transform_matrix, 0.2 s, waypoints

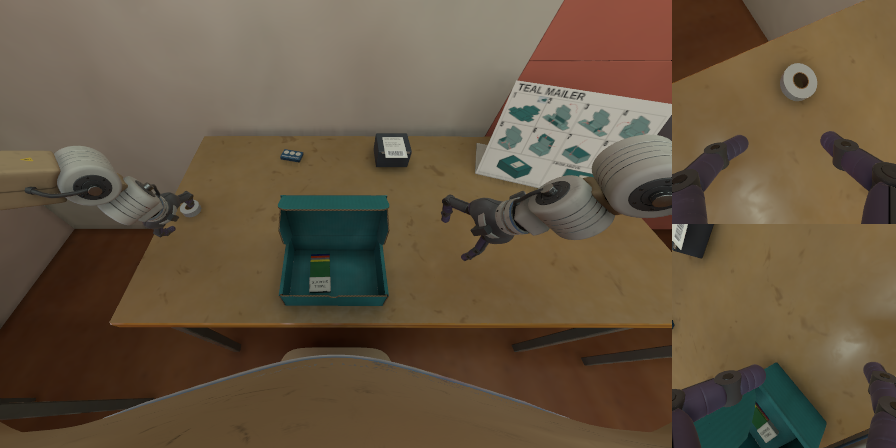R 397 -256 172, 44 25 -86, -67 -54 -50, 86, tips 0 -23 130, 0 79 144. L 485 427 99, 48 23 -85, 80 -51 31, 64, tips 0 41 146, 0 -40 146. Base. Head 0 55. Camera 90 0 631, 57 0 -82, 0 -100 0
right matrix: 0.595 -0.674 0.438 0.397 -0.801 -0.543 0.252 -0.256 0.068 -0.501 -0.863 0.172; gripper: 0.086; thumb: 0.000 -0.023 0.130; index: 0.000 0.079 0.144
left matrix: 0.360 0.800 0.480 0.485 0.828 -0.511 0.231 0.427 0.430 0.314 -0.846 0.099; gripper: 0.064; thumb: 0.000 0.041 0.146; index: 0.000 -0.040 0.146
base: 0.000 0.000 0.000
head: 0.000 0.961

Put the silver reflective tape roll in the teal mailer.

right matrix: 0.595 -0.674 0.439 0.397 -0.801 -0.544 0.251 -0.256 0.069 -0.501 -0.863 0.172; gripper: 0.085; thumb: 0.000 -0.022 0.130
left matrix: 0.568 0.615 0.547 0.527 0.602 -0.764 0.234 0.466 0.561 0.197 -0.804 0.096; gripper: 0.065; thumb: 0.000 0.042 0.146
